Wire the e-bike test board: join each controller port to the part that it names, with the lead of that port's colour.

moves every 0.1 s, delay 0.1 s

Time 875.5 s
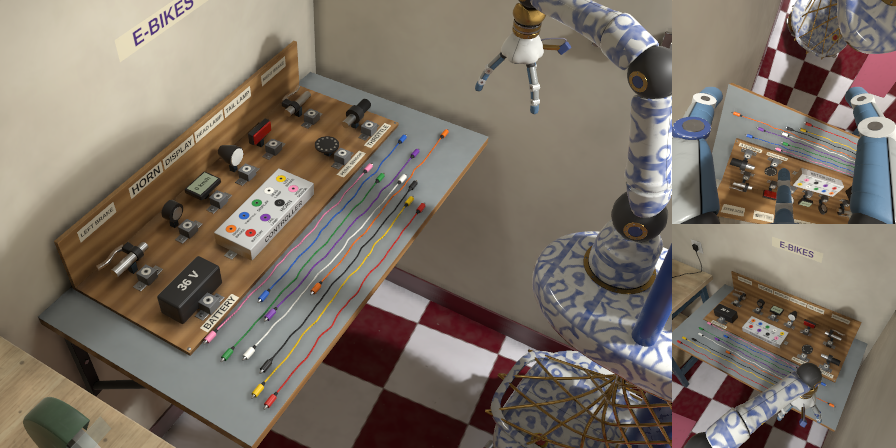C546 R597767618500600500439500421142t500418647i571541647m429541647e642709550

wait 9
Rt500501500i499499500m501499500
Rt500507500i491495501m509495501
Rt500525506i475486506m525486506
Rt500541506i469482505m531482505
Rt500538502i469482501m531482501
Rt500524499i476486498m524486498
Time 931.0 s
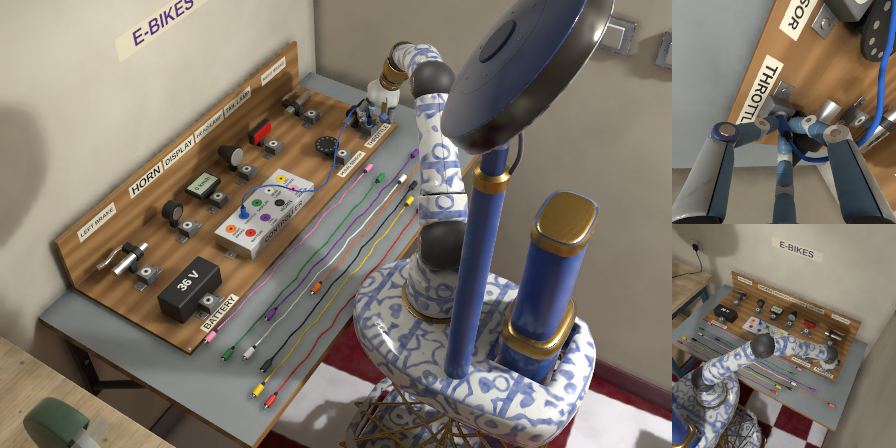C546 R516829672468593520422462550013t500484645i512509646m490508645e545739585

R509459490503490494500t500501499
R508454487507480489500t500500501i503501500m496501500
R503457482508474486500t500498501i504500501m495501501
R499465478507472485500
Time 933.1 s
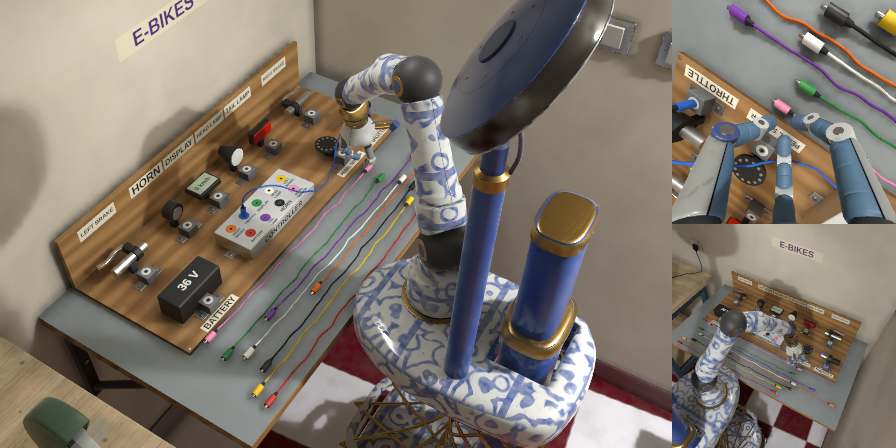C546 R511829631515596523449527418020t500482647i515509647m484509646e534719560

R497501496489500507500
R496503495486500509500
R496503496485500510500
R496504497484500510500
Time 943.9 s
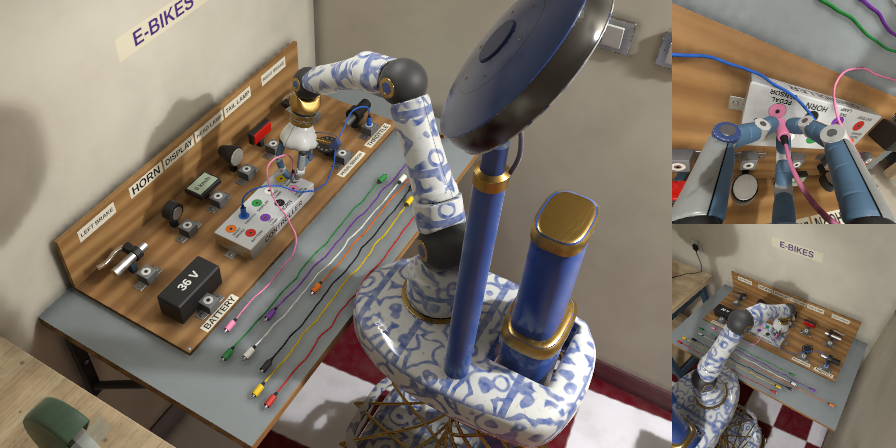C546 R466822605481596479435472429008t500485645i509505645m491505645e528724565

hold
hold
R500503500501500499500
R499506499503501498500
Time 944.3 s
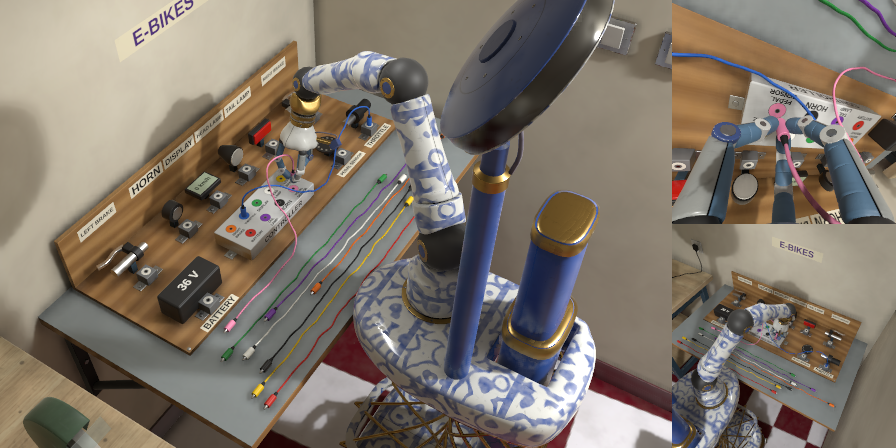C546 R466823605482596480435473429008t500485645i509505645m491505645e527724565

R499507499504501498500
R500507499504500498500
R500507500
R500506499
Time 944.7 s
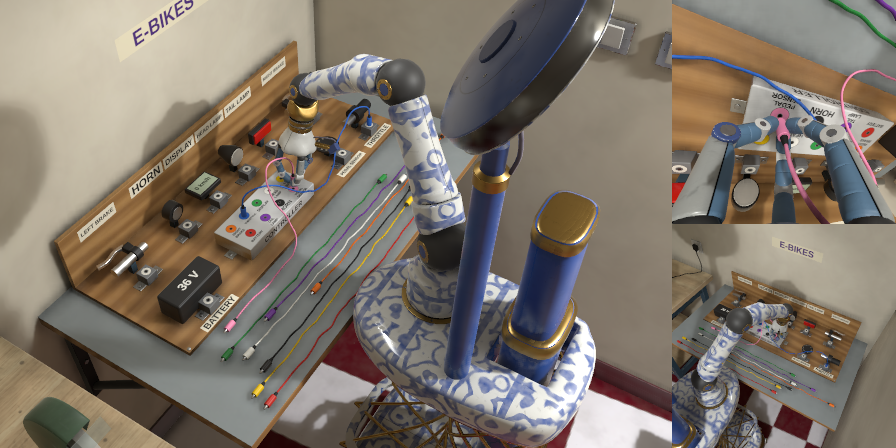C546 R466826605484597484434478428008t500485645i509505645m491505645e526724564

R500506499
R500505500
R500504500
hold
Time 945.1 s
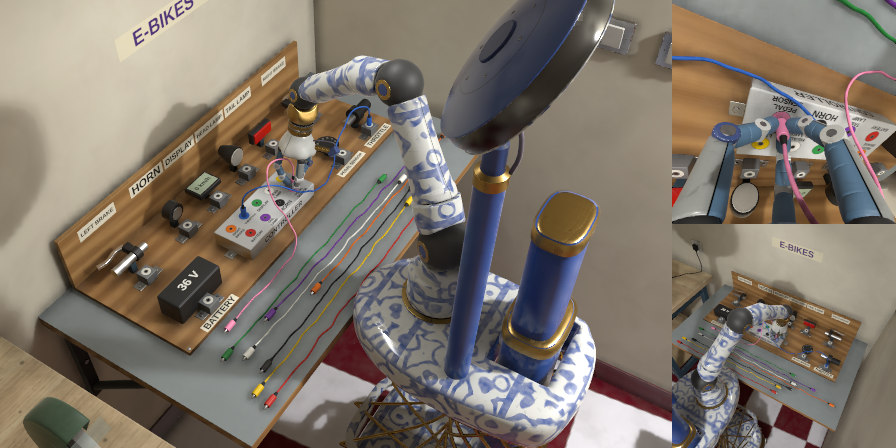C546 R466828605484597484434478428008t500485645i509505645m491505645e526724565

hold
hold
R500506500t499518490i481487486m520488485
R500509500t499522487i476484481m525486480
R500512500t499522487m525485480
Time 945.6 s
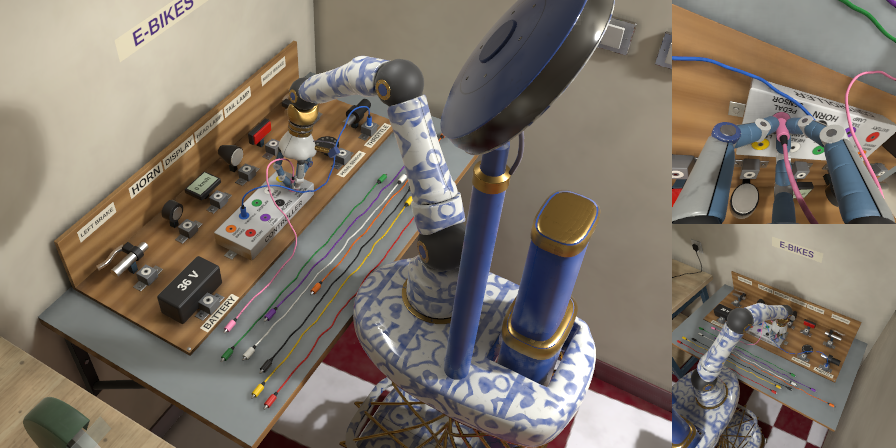C546 R466829605484597485434478428008t500485645i509505645m491505644e525725565

R500512500i473484478m526485480
R500511500m526485479
hold
hold
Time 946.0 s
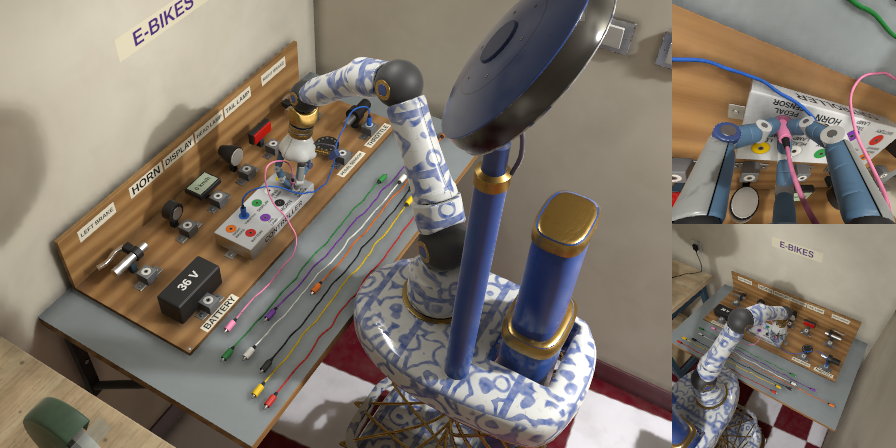C546 R466830605484598485434478428007t500487643i508508645m491506644e525725566

R500504500t500519489m525484480
R500500501t500513494i481486486m519488487
R500499501t500503499i496494496m505496497
R501498501t500496502i506501501m494502502
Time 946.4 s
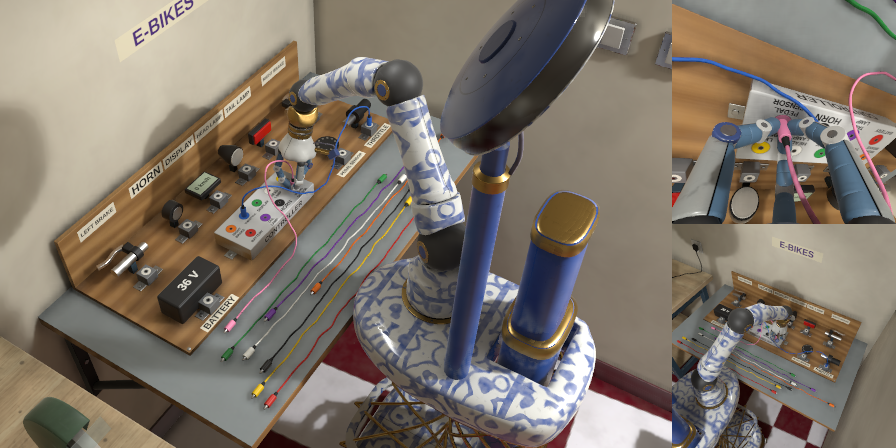C546 R466829605484598485434478428008t500486644i509507646m491506645e525725565

R503487502t500495502i508502501m493503502
R505472504t500495502i507502501m493503502
R511458506502500498500t500498501i504501501
R517452508505499496500i501500500m499501500
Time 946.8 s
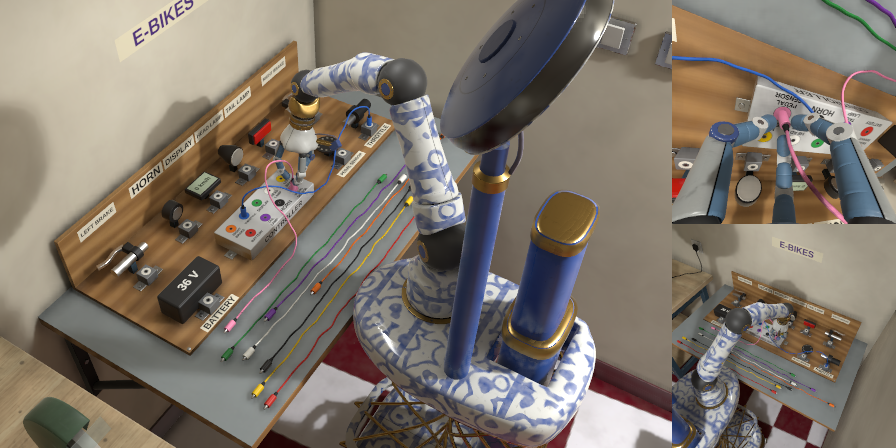C546 R468818607485598486434479428022t500481647i516510647m484509647e528721561

R528456509507498495500
R538466511508498493500i499500500
R547480513509497491500
R551492513510497490500
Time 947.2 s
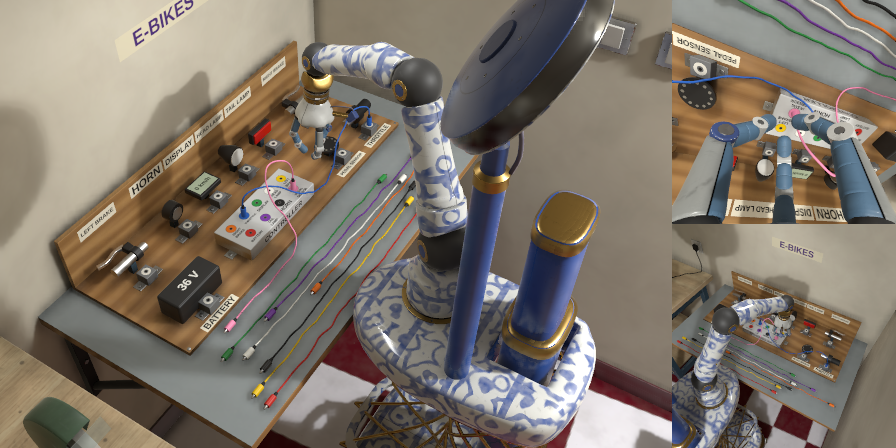C546 R484804611495600498435495424021t500481647i516509647m484510646e534715551

R553503514510497490500
R552511514510497490500
R549521513510497490500
R546529511510498491500
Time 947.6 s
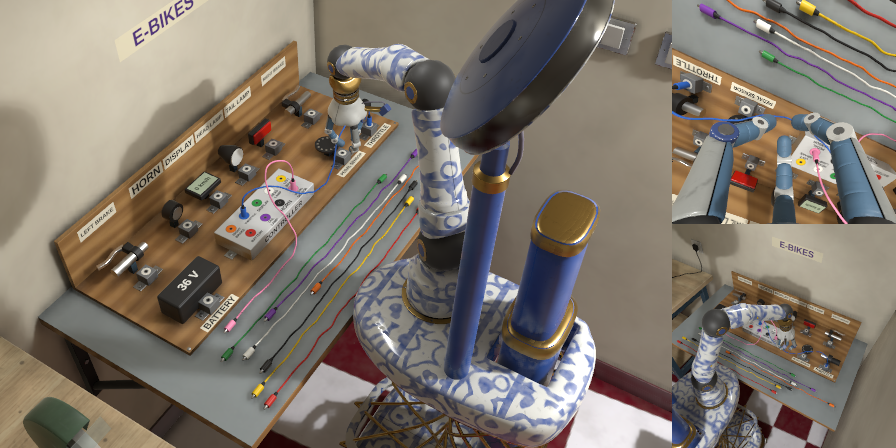C546 R507808618508599512439515422021t500481647i516509647m484510646e539712545

R538538510508498493500
R529544509506498494500
R518541505
R508532502
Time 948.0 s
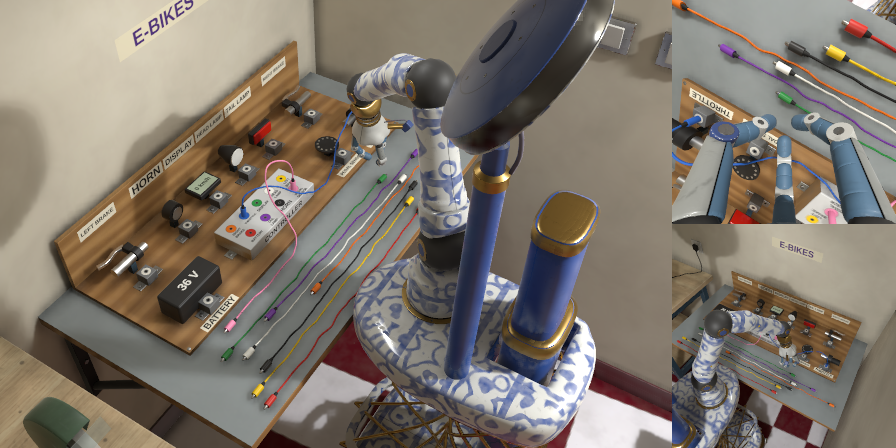C546 R520824621516597521443526422021t500481647i516509647m484510646e538714550

R502518500
hold
hold
hold
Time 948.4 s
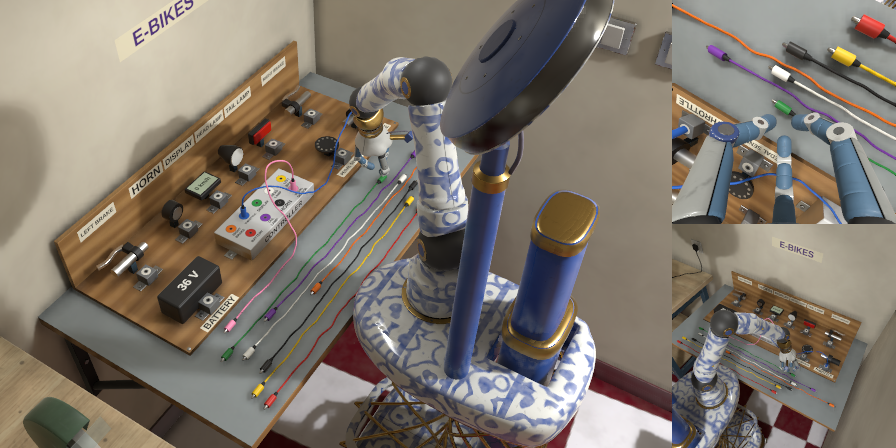C546 R520829621516596521443527422021t500481647i516509647m484510646e537715552

R501507502
R503514505
R504519505
R503520504
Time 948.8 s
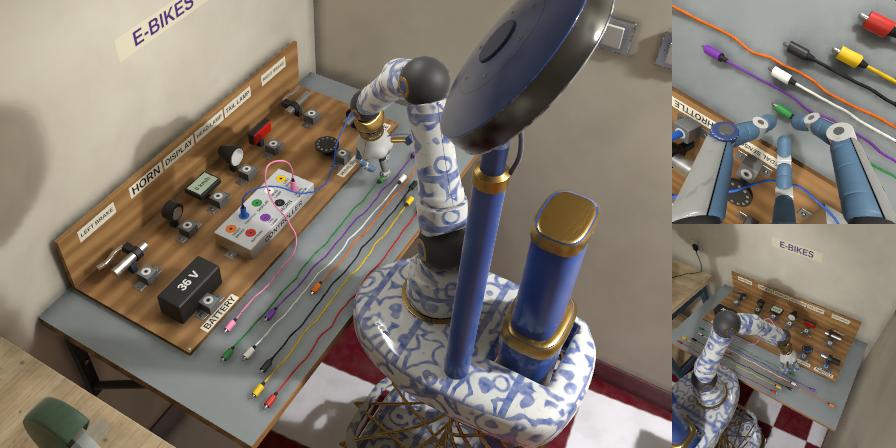C546 R522834623516596521443526422021t500481647i516509647m484510646e536717556

R501518502
R501514501
R501511500
R500508501
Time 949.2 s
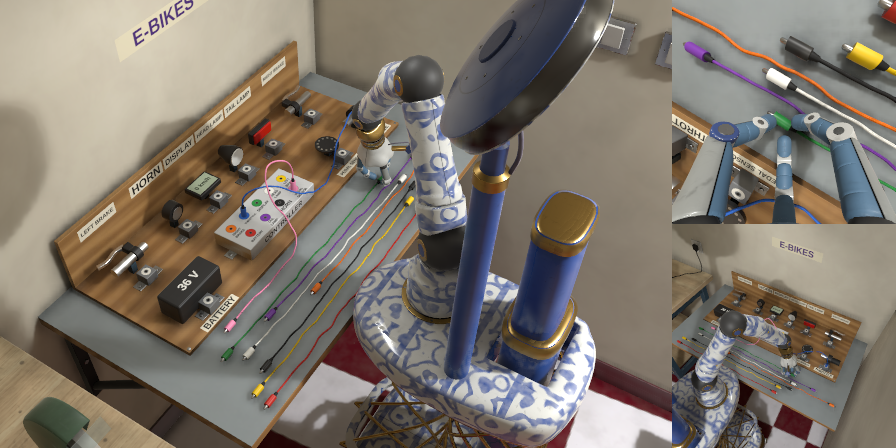C546 R522841624516596521443527422021t500481647i516509647m484510646e534719560

R501504502
R503503503
R503503504
R503503504
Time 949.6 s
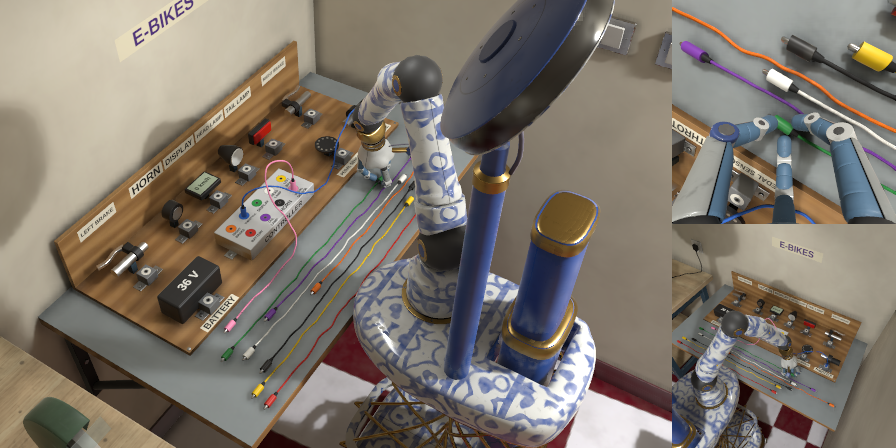C546 R523842625516596522443527423020t500483645i516509647m484510646e534720561

hold
R502502501
Rt500498502
hold
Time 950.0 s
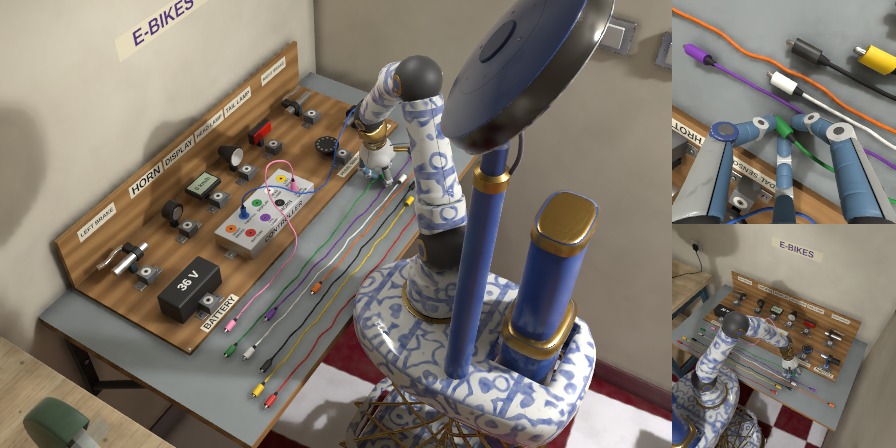C546 R523842626516596522443527423021t500482646i516509647m484510646e534720562

hold
Ri498498500m502499500
Rt500501500i496497500m504497500
Ri495497500
Ri495497500m504497500
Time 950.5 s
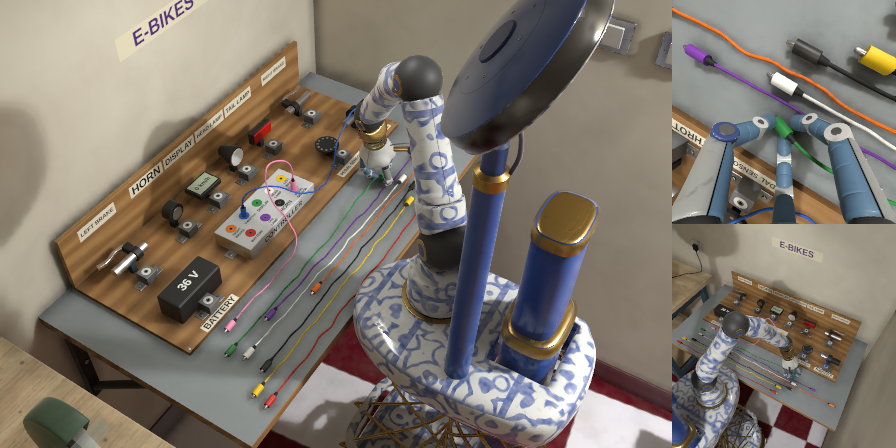C546 R523842626516596522443527423017t500481647i513507647m487508647e534720562

Ri498499500m502499500
Rt500505498i495497497m505498497
Rt500507497i493496495m507496496
Rt500507497
Rt500508497i492496495m507495496
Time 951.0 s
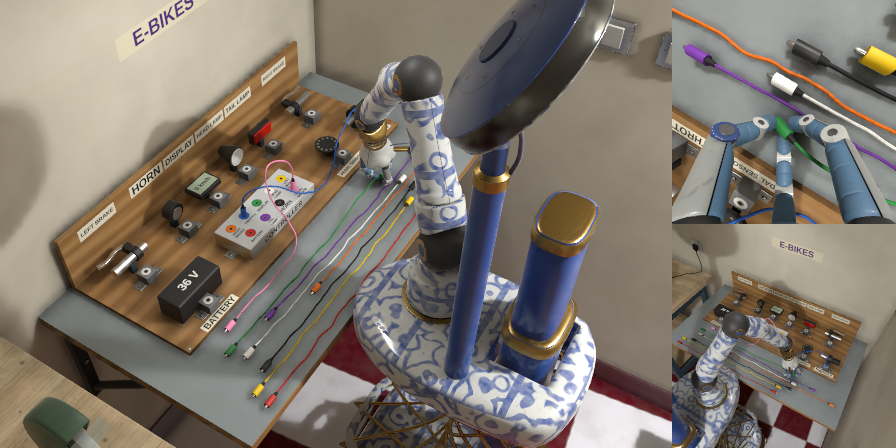C546 R523842626516596522443527423014t500482646i511506646m488507646e534720562

R499500499i491495495m509495495
Rt500509497i490494495m510494495
Rt500509496i489494494m511494494
R500500500
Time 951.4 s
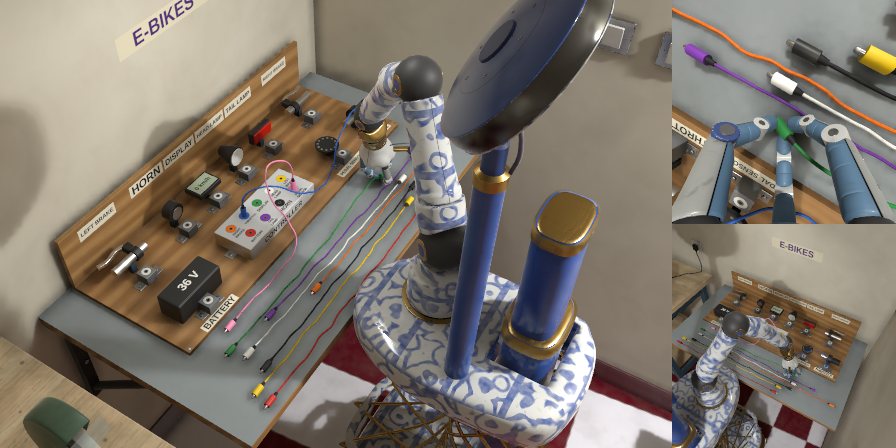C546 R523842625516596522443527423013t500483646i511506646m488507646e534720562

R500499500
R500497500t500509496i489493493m511493493
R500495500
R500494500t500507497i494495496m506494496
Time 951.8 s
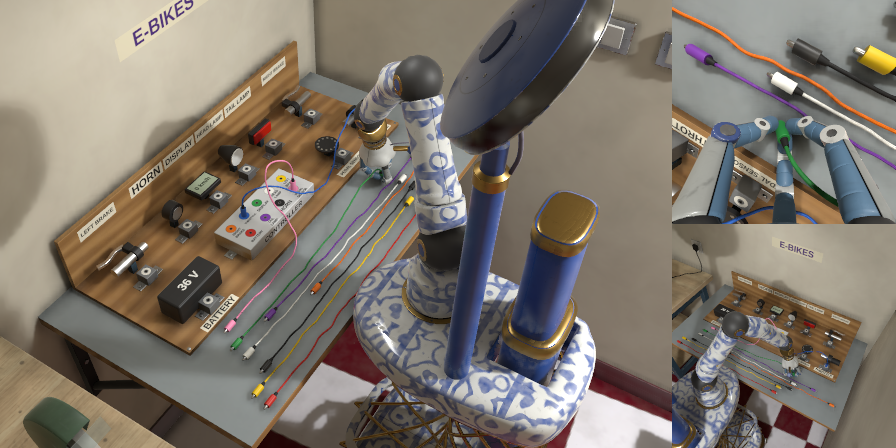C546 R523841625516596521443527422009t500484646i509505645m491506645e535720561

Ri494496497
Rt500508497
hold
Ri493495496m506494496
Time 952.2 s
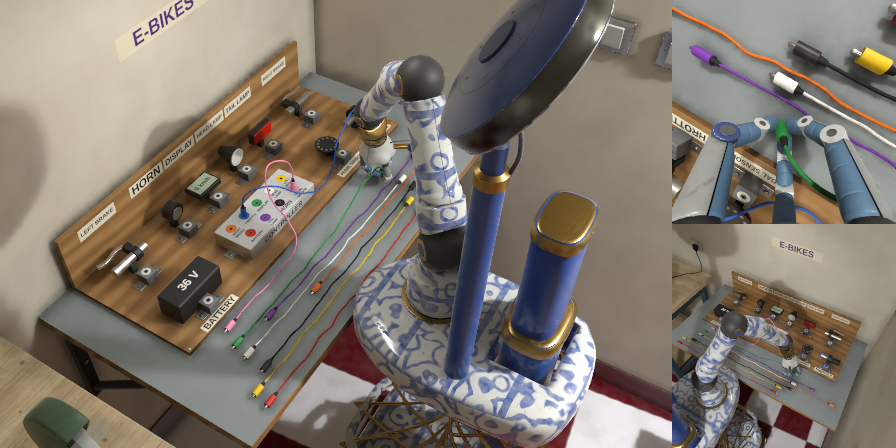C546 R523840625516596521443527422009t500484646i509505645m491506645e535719561

Rm506493496
Rt500509496i492494495m507493496
R499490499t500514493i486491491m513489491
R498477497t500516492i484490489m516488489
